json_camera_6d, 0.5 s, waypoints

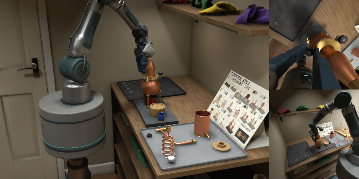R 64 -114 1955, 13 97 21, 59 10 -80, 25. Base. Camera 825, -2 -93 -36
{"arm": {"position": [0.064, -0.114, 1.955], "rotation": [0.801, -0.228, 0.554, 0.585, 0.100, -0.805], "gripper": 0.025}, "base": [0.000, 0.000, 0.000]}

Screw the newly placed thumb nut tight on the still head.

{"arm": {"position": [0.059, -0.113, 1.954], "rotation": [0.963, -0.112, 0.247, 0.263, 0.170, -0.950], "gripper": 0.014}, "base": [0.000, 0.000, 0.000]}
